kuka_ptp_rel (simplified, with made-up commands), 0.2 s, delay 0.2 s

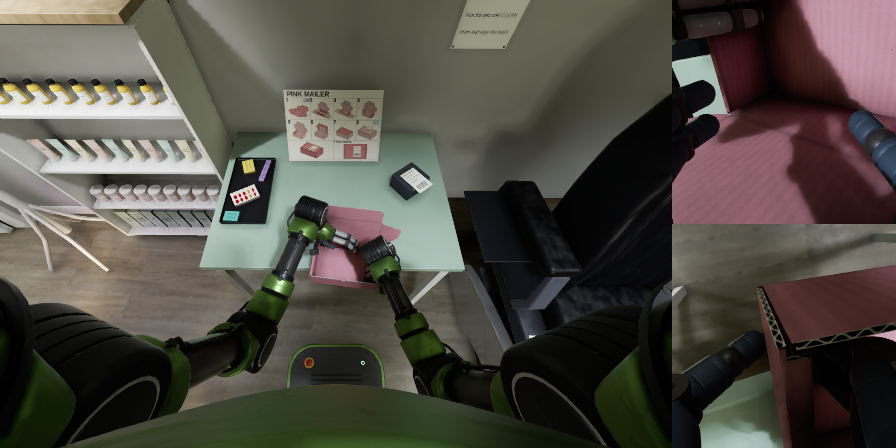R joints -18 -6 92 -25 -99 -65, 397 -136 18, 2 21 -98, 13 97 21, 9, tips 0 -20 145, 12 6 147, -12 7 146. L joints -21 7 91 -2 -92 -87, 482 -21 118, -11 -62 -78, 30 72 -62, 84, tips 0 51 146, 12 -50 146, -12 -49 146. Torso joints 747. Base. Head 0 60. Camera 100 0 936, 50 0 -87, 0 -100 0

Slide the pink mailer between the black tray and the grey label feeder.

R: GRIP(0.0)
R: SET_thumb({thumb_x 0.0, thumb_y 3.8, thumb_z -3.1})
R: SET_index({index_x 0.0, index_y -3.3, index_z -2.3})
R: SET_middle({middle_x 0.0, middle_y -3.7, middle_z -2.3})
L: PTP_REL {A1 3.43, A2 -0.94, A3 3.70, A4 -3.87, A5 0.91, A6 -10.51}
L: GRIP(84.1)
